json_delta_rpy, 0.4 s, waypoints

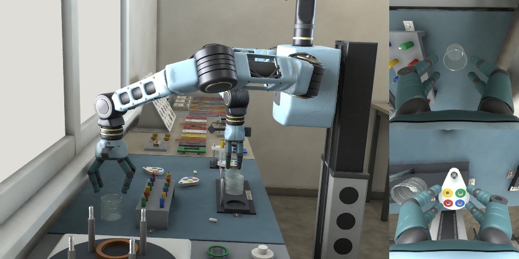R 246 -16 884, -1 -5 -100, 5 -100 5, 42, tips 19 -29 130, 19 29 131, -19 30 131, -19 -30 131. L 563 317 894, 0 0 -100, 100 8 0, 57, tips 19 37 131, 19 -36 131, -19 -36 131, -19 37 131. Base. Camera 227 1422 1313, 10 -97 -22, -99 -11 3

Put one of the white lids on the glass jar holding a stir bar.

{"right": {"position": {"x": -0.9, "y": -2.8, "z": -4.9}, "rotation": {"roll": 2.9, "pitch": 0.1, "yaw": 2.7}, "grip": 0.25, "thumb": {"thumb_x": 0.0, "thumb_y": 10.0, "thumb_z": -1.0}, "index": {"index_x": 0.0, "index_y": -17.6, "index_z": -4.5}, "middle": {"middle_x": 1.0, "middle_y": -18.0, "middle_z": -5.0}, "ring": {"ring_x": 0.0, "ring_y": 18.0, "ring_z": -4.7}}, "left": {"position": {"x": 0.1, "y": -0.4, "z": 0.1}, "thumb": {"thumb_x": 0.0, "thumb_y": 0.6, "thumb_z": 0.2}, "index": {"index_x": 0.0, "index_y": -0.4, "index_z": 0.0}, "middle": {"middle_x": 0.0, "middle_y": -0.3, "middle_z": 0.0}, "ring": {"ring_x": 0.0, "ring_y": -0.1, "ring_z": 0.1}}, "base": {"forward": -0.2, "left": 0.0, "turn_left": 0.0}}
